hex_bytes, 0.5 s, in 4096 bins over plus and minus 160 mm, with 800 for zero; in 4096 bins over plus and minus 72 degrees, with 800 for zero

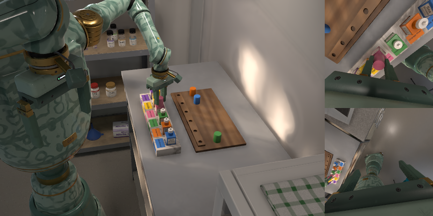R -187 379 476, 0 100 0, -54 0 -84, 110. L -9 778 1129, 0 100 -1, -72 -1 -69, 30. Base. Camera 879, 0 59 81, 100 0 0

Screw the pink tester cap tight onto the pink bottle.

8008008008008008000007F97F98068027F5EA8C8D800800800
